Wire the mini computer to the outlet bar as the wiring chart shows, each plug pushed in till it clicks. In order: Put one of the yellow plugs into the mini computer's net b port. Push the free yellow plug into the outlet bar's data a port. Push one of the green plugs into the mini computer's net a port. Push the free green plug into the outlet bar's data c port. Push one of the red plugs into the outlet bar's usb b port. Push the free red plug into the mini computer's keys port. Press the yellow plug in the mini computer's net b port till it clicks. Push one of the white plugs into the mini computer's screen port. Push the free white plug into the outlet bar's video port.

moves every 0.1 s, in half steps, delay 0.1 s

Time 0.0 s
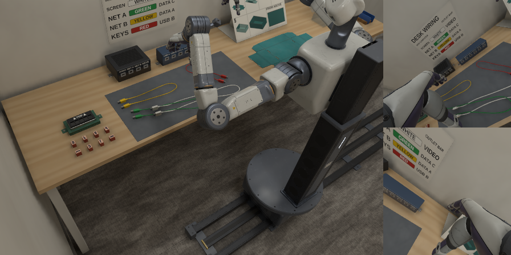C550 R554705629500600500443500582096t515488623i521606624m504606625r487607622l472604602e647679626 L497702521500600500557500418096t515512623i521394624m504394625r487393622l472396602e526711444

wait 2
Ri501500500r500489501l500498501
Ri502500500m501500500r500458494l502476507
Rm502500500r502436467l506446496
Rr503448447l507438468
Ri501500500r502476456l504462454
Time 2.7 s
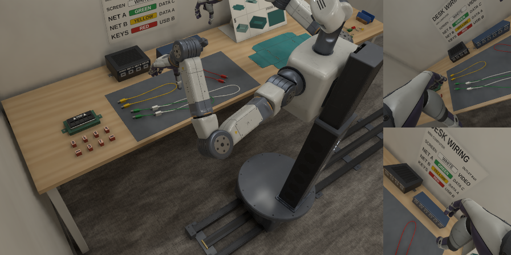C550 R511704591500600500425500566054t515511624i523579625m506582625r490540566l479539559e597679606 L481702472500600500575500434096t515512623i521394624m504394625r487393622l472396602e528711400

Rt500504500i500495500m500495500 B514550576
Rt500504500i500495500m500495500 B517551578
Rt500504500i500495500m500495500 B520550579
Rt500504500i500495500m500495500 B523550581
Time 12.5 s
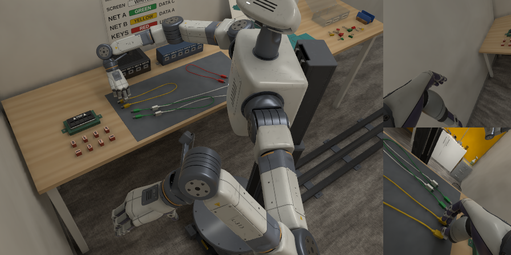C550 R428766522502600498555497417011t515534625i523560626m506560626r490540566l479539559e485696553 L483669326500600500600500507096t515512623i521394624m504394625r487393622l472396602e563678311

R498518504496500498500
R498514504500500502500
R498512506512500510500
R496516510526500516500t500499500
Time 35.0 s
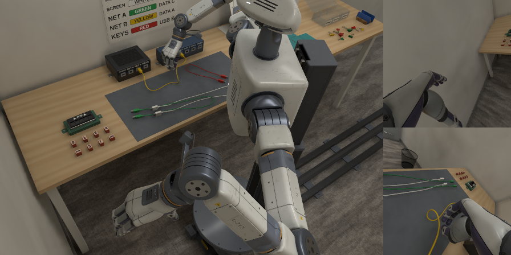C550 R481755564500600501453500412007t515536623i523558625m506558625r490540566l479539559e556660593 L483669326500600500600500507096t515512623i521394624m504394625r487393622l472396602e563678311

R452500399498466500500
R450500399500466500500
R450502401500468500500
R448502399500468500500
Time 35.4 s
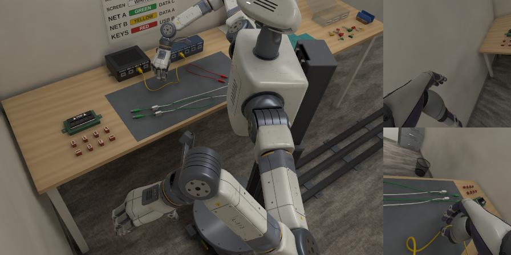C550 R471756543500600500476500403011t515534624i523559625m506560625r490540566l479539560e541671592 L483669326500600500600500507096t515512623i521394624m504394625r487393622l472396602e563678311

R450502401500468500500
R450502399500466500500e407552470
R448504399500466500500e403552460
R448506401500466500500e401548450
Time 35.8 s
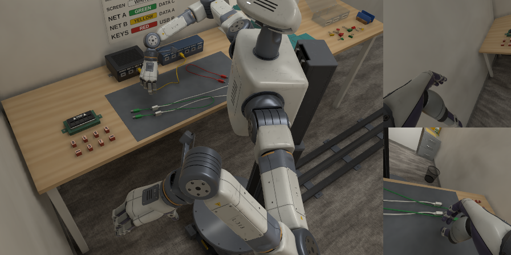C550 R460756522500600500500500400011t515534624i523559625m506560625r490540566l479539560e522683586 L483669326500600500600500507096t515512623i521394624m504394625r487393622l472396602e563678311

R452512403498468500500
R456518411500470500500
R463524425500474500500
R475528450500484502500
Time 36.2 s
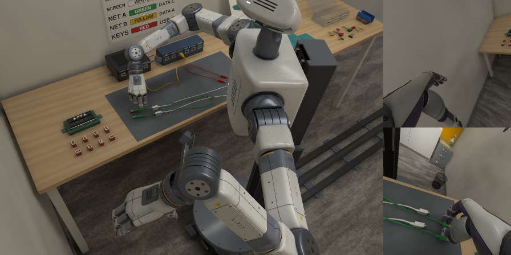C550 R451760503501600500522500403011t515534624i523559625m506560625r490540566l479539560e503692574 L483669326500600500600500507096t515512623i521394624m504394625r487393622l472396602e563678311

R486526476500494502500
R496516492500498500500
hold
hold
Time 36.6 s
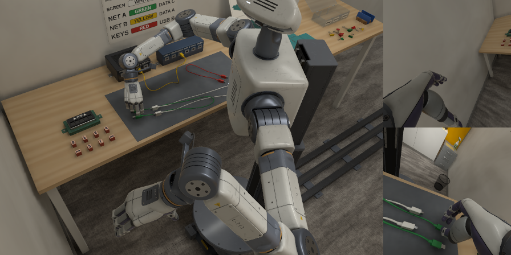C550 R449764500500600500525500403011t515534624i523559625m506560625r490540566l479539560e500695570 L483669326500600500600500507096t515512623i521394624m504394625r487393622l472396602e563678311

hold
R490510524496492500500
R481518546492484500500
R483524540490488498500
R492524520492496498500
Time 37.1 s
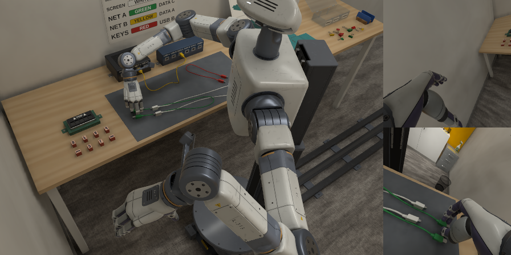C550 R446766505501600497532496405011t515534624i523559625m506560625r490540566l479539560e500696570 L483669326500600500600500507096t515512623i521394624m504394625r487393622l472396602e563678311

R498520506
R500514500502500500500
R498512504516500504500
R496514510528500509500
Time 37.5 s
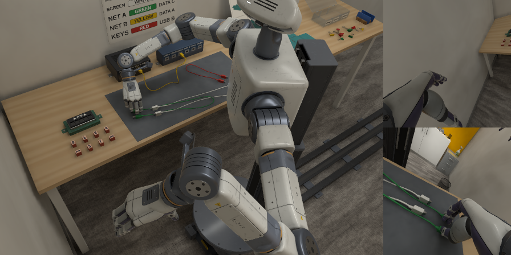C550 R446769507501600496532496406010t515535624i523559625m506560625r490540566l479539560e500697569 L483669326500600500600500507096t515512623i521394624m504394625r487393622l472396602e563678311

R496518514530500511500t500498501
R496520514524500508500t500497502
R496514512506500502500t500498501
R496512512488500496500
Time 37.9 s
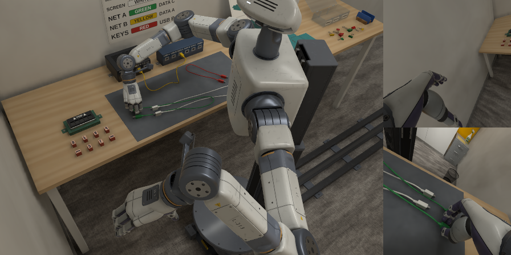C550 R444771510495599514532515407013t515531625i523559625m506560625r490540566l479539560e499695569 L483669326500600500600500507096t515512623i521394624m504394625r487393622l472396602e563678311

R496506512480500494500
R496504512480500494500t500502500
R498504508486500496500
Rt500502500
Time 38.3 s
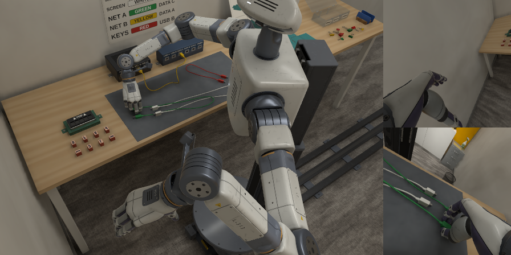C550 R444772512499600501533501406013t515532625i523560626m506560626r490540566l479539560e500697569 L483669326500600500600500507096t515512623i521394624m504394625r487393622l472396602e563678311

Rt500502499
Rt501507498i500497499m500497499
Rt502517495i499492498m499492497r500500498l500500498
Rt503526490i498488496m499488495r500500497l501500497
